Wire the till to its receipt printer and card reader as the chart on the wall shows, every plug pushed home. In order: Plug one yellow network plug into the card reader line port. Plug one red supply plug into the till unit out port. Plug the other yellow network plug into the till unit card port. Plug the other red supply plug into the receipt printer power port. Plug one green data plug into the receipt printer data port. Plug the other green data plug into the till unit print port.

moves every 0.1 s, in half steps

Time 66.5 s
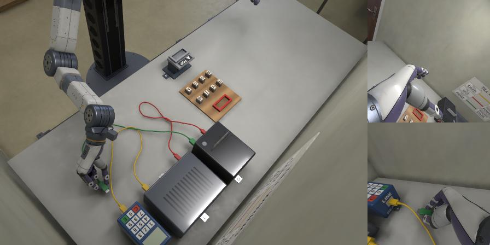C559 R465733327542579455426500433005t515531625i516559626m506544568r490540561l479539555e417720432 L568650461500530405400494498096t515512623i521394624m504394625r487393622l472396602e577697547

R541426524500496500500t501516495i503483494m500500497l500500498
R566448529t501518494i503481493m500500497r500501497l500500498
R584472533500494500500t501516495i503483494m500500497l500501498
R593488536500492500500t501512497i502487496m500500497r500501498
R597498537500492500500m500501498l500501499
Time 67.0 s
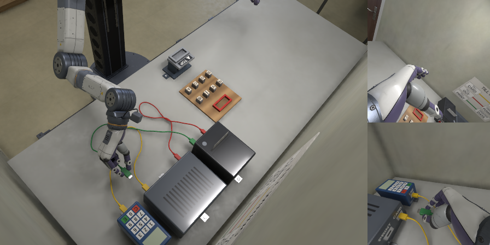C559 R485724336544579457430500429005t514531625i516559626m507544564r490541557l479540552e426718429 L568650461500530405400494498096t515512623i521394624m504394625r487393622l472396602e577697547

R592502534500494500500m500501498r499501499l500501499e557502502
R585520519500496500500e553498502
R571538502
R549542492500498500500r500502499l500501499
R529534491t502513497
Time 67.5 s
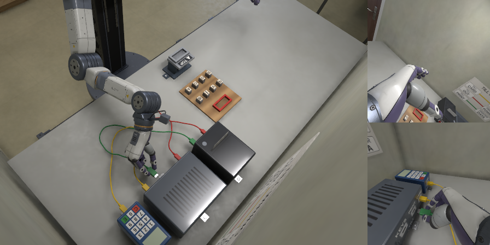C559 R503731338545579458432500427006t514531625i516559626m507545563r490542556l478542551e439718430 L568650461500530405400494498096t515512623i521394624m504394625r487393622l472396602e577697547

R513518494t502515496i502485495
Rt502512497i502488496
hold
hold
hold
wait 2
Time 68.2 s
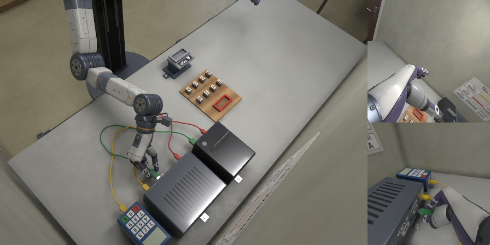C559 R504732338545579458432500427006t515531625i516559626m507545563r490543556l478542551e441718431 L568650461500530405400494498096t515512623i521394624m504394625r487393622l472396602e577697547

R498498500
hold
hold
hold
R504500498502504500500
R508498495502508500500
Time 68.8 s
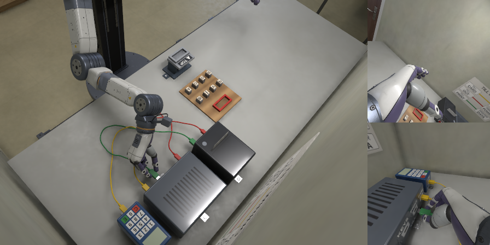C559 R504732337544579458431500428006t515531625i516559626m507545563r490543556l478542551e441718430 L568650461500530405400494498096t515512623i521394624m504394625r487393622l472396602e577697547

R509498493
R508498495500504502500
R506500495
R506500495500500500500
R504500496
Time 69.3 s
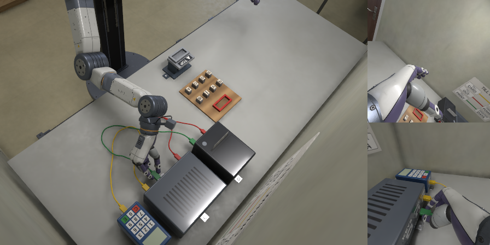C559 R506732336543580457429500430006t515531625i516559626m507545563r490543556l478542551e445716430 L568650461500530405400494498096t515512623i521394624m504394625r487393622l472396602e577697547

R504500496
Rt502514496i502486495
Rt503516495i503484494
Rt503518495i503482494
Rt504520494i504480493
